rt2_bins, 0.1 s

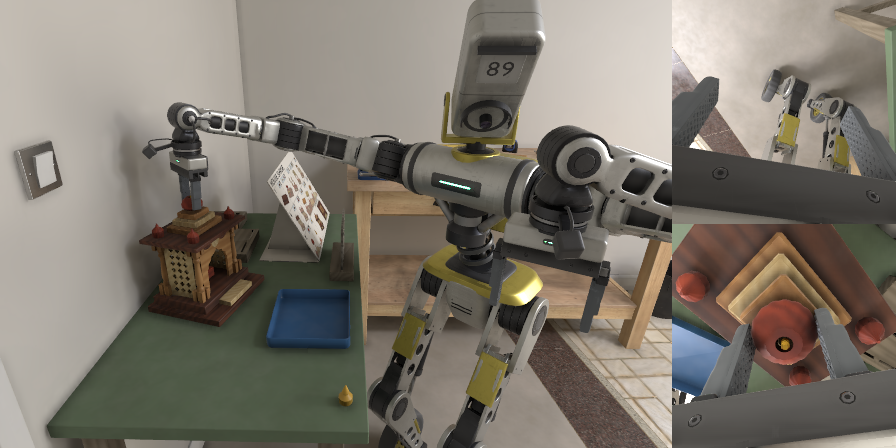R 463 -526 273, 6 -1 -100, -4 -100 0, 50. L 370 290 307, 0 0 -100, 22 -97 0, 102. Base. Camera 903 444 633, -64 -66 -39, -71 70 0

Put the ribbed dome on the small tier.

0 128 128 128 128 128 128 162 128 128 128 128 128 128 19 128 128 128
